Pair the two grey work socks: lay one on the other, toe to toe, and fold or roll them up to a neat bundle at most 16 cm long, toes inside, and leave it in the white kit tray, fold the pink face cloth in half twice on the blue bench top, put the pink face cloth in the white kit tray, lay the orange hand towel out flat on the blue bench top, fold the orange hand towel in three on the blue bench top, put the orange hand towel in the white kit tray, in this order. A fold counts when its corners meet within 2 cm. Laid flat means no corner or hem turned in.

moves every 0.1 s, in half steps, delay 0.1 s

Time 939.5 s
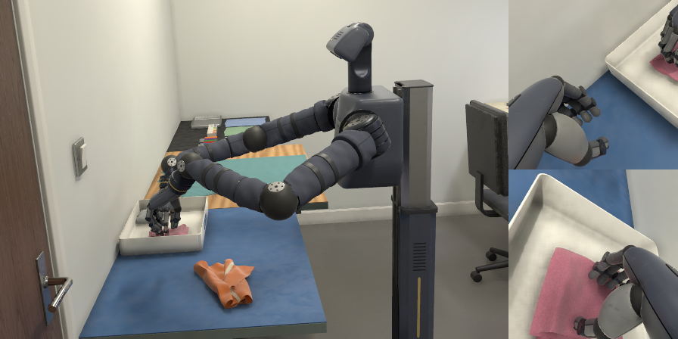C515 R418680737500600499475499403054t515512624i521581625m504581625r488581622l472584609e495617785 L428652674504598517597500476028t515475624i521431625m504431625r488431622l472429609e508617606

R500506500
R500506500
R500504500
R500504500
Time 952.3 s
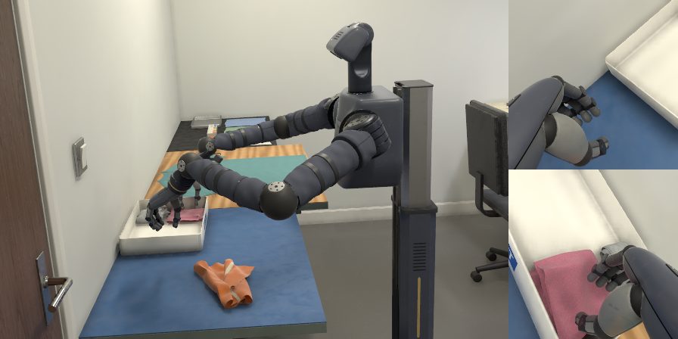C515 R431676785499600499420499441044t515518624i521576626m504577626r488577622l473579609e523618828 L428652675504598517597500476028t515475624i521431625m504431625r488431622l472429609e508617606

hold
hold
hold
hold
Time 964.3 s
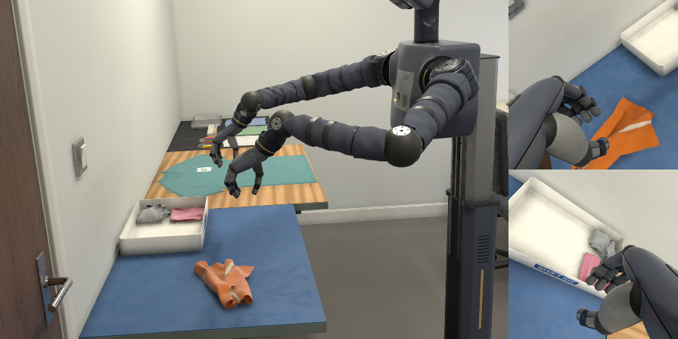C515 R473631749504600500401504511031t515524625i521570626m504570625r488571622l472573609e546579811 L489624646496599515599505490029t515475624i521431625m504431625r488430622l472428609e583585592

R552530412499490509500t500500499e490522473 L528540449497500510500
R553530413499490509500e489522468 L528540449497502510500
R553528413501490510500t500499500e487526460 L528538449497502510500
R552530412501490510500 L528540449497500510500
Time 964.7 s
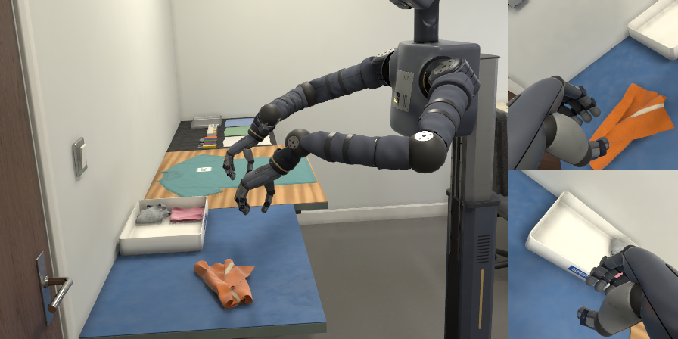C515 R484637730496600500400496503030t515525624i521570626m504569626r488570622l472572609e543585803 L495633634489599513599512489029t515475624i521431625m504431625r488430622l472428609e594587586

R548530410499490509500 L528542449497500510500
R544536410499492509500 L523544449496500507500
R536540410499492509500e489534431 L518546450496500507500
R531544412499494509500e492532426 L512550452496500507500
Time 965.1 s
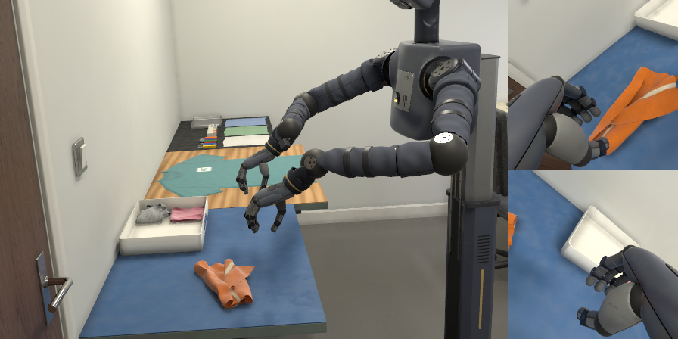C515 R493645710489599500401489497031t515524624i521570626m504569626r488570622l472572609e541593790 L500643623483598510598518489029t515475624i521431625m504431625r488430622l472428609e604588582

R526546411500494512500e497536422 L510552450496500507500
R526548408500494512500e504538419 L510552450496498507500
R526546408498494511500e508534419 L512552452494498506500
R525546410498494511500e514532418 L509552452494498506500
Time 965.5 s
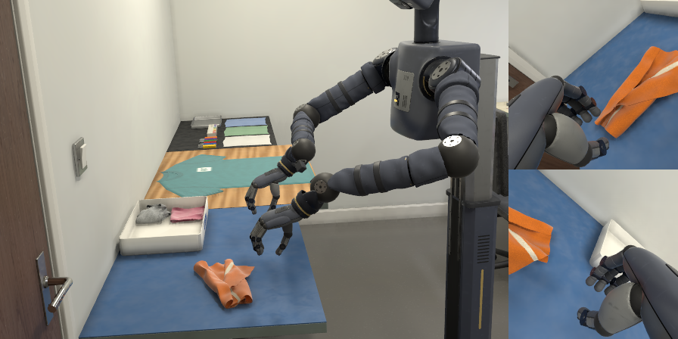C515 R499655689481598499402481492031t515524624i521570626m504569626r488570622l472572609e541600772 L502654612478597506597523489029t515475624i521431625m504431625r488430622l472428609e609589581

R522544415498496511500e518530418 L508550454497498505500
R521538429499496509500e518522429 L508540463497500505500
R515528446499496506500 L507530472496500502500
R509514473 L504516486
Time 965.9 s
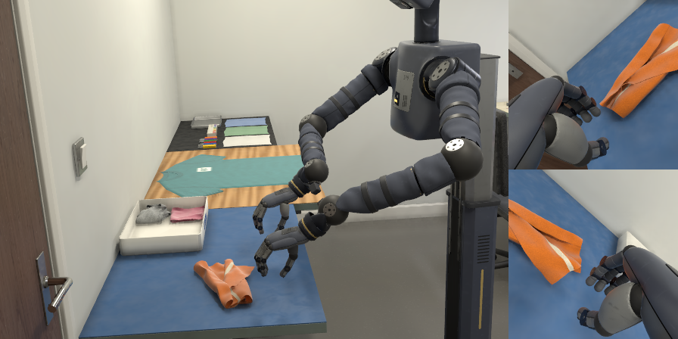C515 R503664673475597498404475489031t515524624i521570626m504569626r488570622l472572609e545605757 L504663603475597504596525489029t515475624i521431625m504431625r488430622l472428609e610591582

R503504495499500502500
L499498502
hold
R502498504t500497500i500503500m500503500r500503500l500503500 L498500503t500496500i500502500m500503500r500505500l500504500
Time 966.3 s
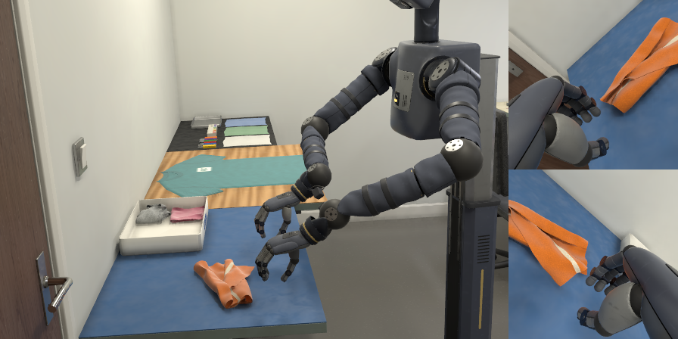C515 R503664673474597497404474490031t515524624i521570626m504569626r488570622l472572609e546606756 L504664603475597503596525489029t515475624i521431625m504431625r488430622l472428609e610591582

R511496520498500503500 L494500522499498497500t500495500i500509500m500504500r500506500l500505500
R523492544496500507500 L487498546499496495500t500495500m500504500r500506500l500505500
R537490571497498510500 L481498572499496490500t500496500i500504500m500504500r500505499l500505500
R546488587496498511500e503502590 L474496592498496487500t500496500i500502500m500504500l500504500
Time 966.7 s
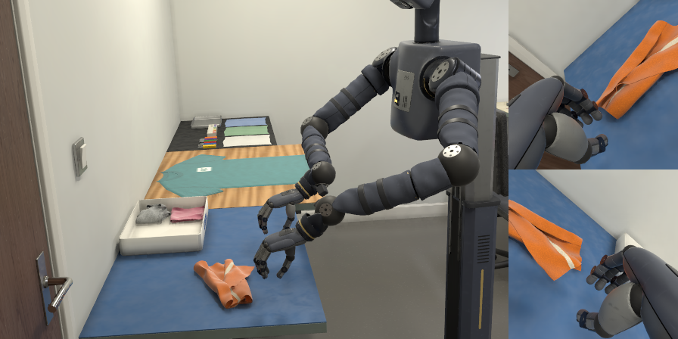C515 R508662681470595495405469489036t515521625i521572626m504572626r488573622l472574609e546608766 L501664612479598502597521491018t515470624i521439625m504436625r488437622l472434609e607596585

R550486592495498513500e507500595 L470496598498494487500t500499500i500499500m500501500r500502500
R553488591494498515500e515502592 L469500596499494486500t500497499i500503500e441530545
R558496587493498519500e527508585 L468506595499494486500t500498500i500501500m500502500e435526552
R564506581495500525500e535514571 L466512594498494487500t500496499m500501500
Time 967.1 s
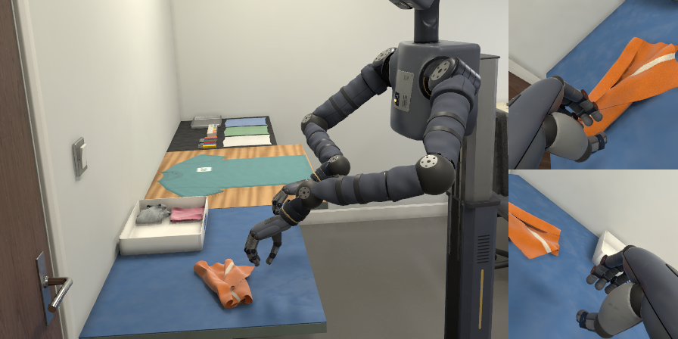C515 R519660701458590490410457490036t515521625i521573626m504572626r488573622l472574609e549608786 L494664633489599501599511495013t515467624i521440625m504437625r488439622l472437609e594603595

R567520572494500529500e541524552 L464520590498494487500t501493498i500502499m500502499
R568528563493500535500e546532536 L460526583498494487500t500500501i500499500m500501500
R569534557492498537500 L461528579500494488500t500499500i500501500
R569536552493498535500e567546528 L462530573500494488500t500497499i500502500m500501500
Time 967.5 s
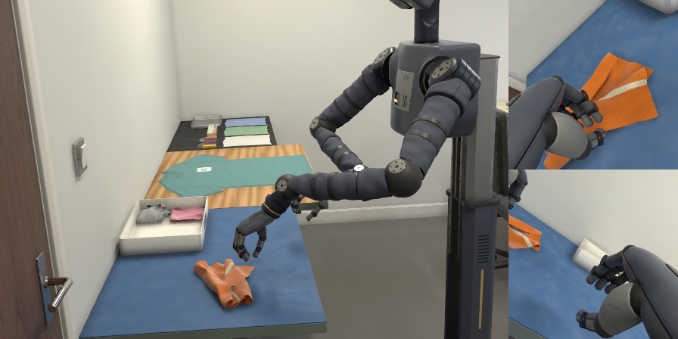C515 R533665715438577485423436492036t515521624i521573626m504572626r488573622l472574609e559614796 L486670652499600500600501500010t515465624i521440625m504439625r488439622l472437609e580608611

R562536545494500534500e579550528 L468528562499496490500t500502500i500499500m500500501
R552536538494500534500e579546519 L476524549499496495500
R538538527494498534500e570540504 L487524527i500498501
R528542516496498530500e559536490 L495524509
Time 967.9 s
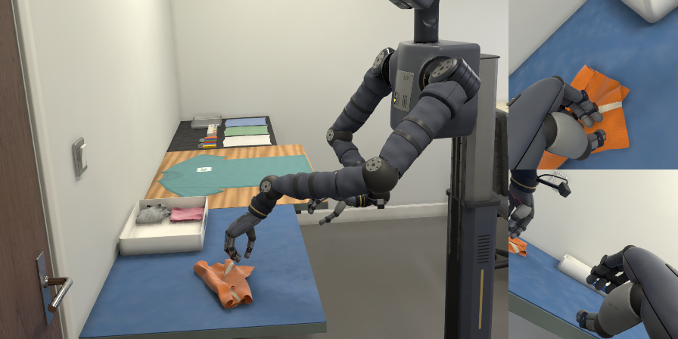C515 R544672724420558481442419495037t515521624i521573626m504572626r488573622l472574609e575624800 L481676663505600500600495503011t515466624i521440625m504439626r488439622l472437609e572609624

R522542510496500530500e554536478 L498524499
R520540509496500530500e553534473 L498524499
R520536509497498526500e547530474 L499520502
R516528509498498520500e541522478 L501514503
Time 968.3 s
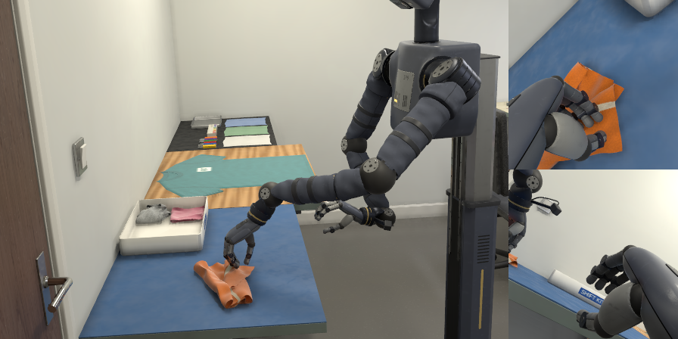C515 R548680726410538479462408497037t515521624i521573626m504572626r488573622l472574609e587632794 L481681663505600500600495503012t515466624i521440626m504439626r488439622l472437609e572611627

R507516504e524512486 L501508503501500498500
R502506501
R500502500500500500500 L498500499
hold
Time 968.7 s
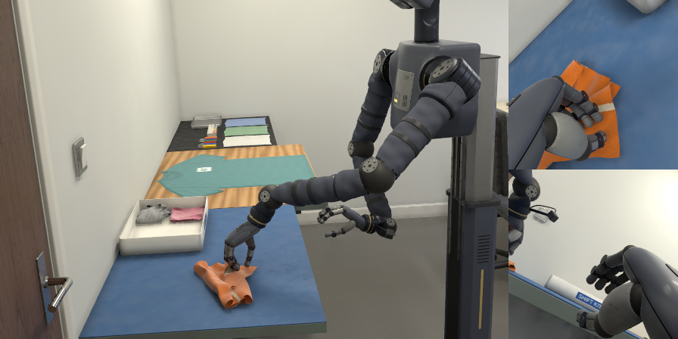C515 R549682726408534479466406497037t515521624i521573626m504572626r488573622l472574609e590633793 L481682663505600500600495503012t515466624i521440626m504439626r488439622l472437609e572611627

hold
hold
L500502500
L500504500
L500506500
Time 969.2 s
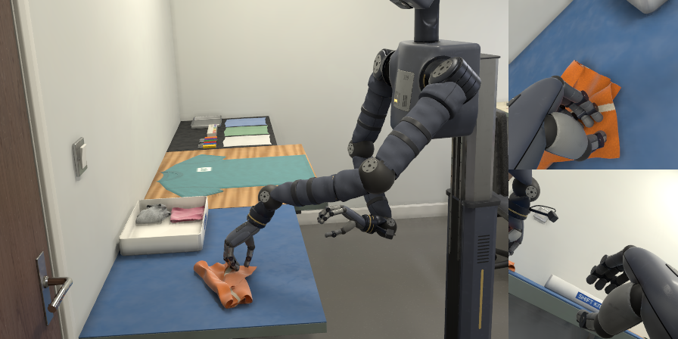C515 R549682726408534479466406498037t515521624i521573626m504572626r488573622l472574609e590633793 L481682663505600500600495503012t515466624i521440626m504439626r488439622l472437609e572611628

L501506498
L503506499
L501506498
Lm500501499
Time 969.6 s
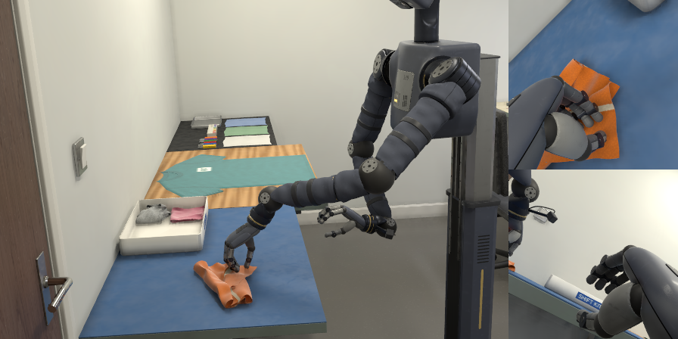C515 R549682726408534479466406498037t515521624i521573626m504572626r488573622l472574609e590633793 L481683663505600500600495502011t515466624i521440626m504439626r488439622l472437609e572611628

L503506499500500500500
hold
hold
L507506504i500499500
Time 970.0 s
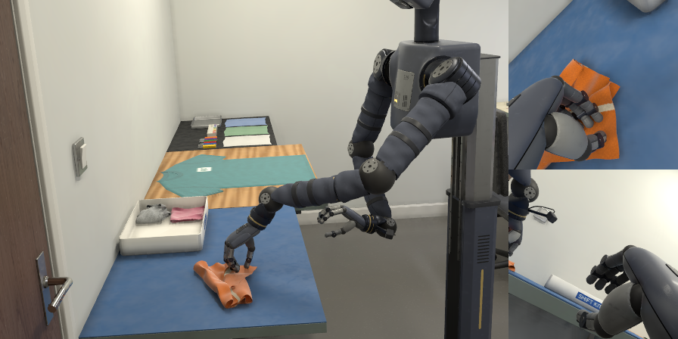C515 R549682726408534479466406497037t515521624i521573626m504572626r488573622l472574609e590633793 L481683663504600500600496502011t515466624i521440625m504440625r488439622l472437609e572611628

L525506517498496499500
L546506529498492499500
L558506539501490498500
L565506543501488498500
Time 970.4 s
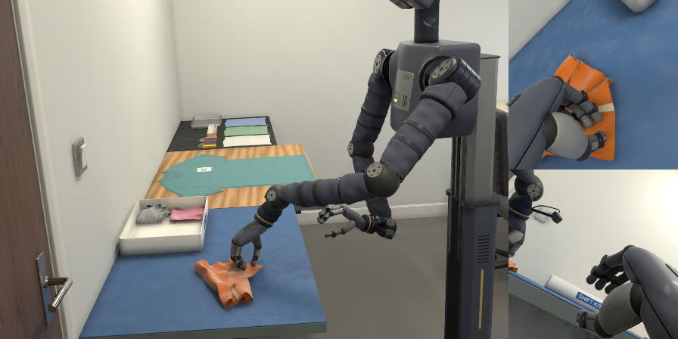C515 R549682726408534479466406498037t515521624i521573626m504572626r488573622l472574609e590633793 L488683669504600500600496507011t515466624i521440625m504440625r488439622l472437609e577615626

L567508544499488497500i500499500
L567508544499490497500
L569508545499490497500
L569508545499488497500
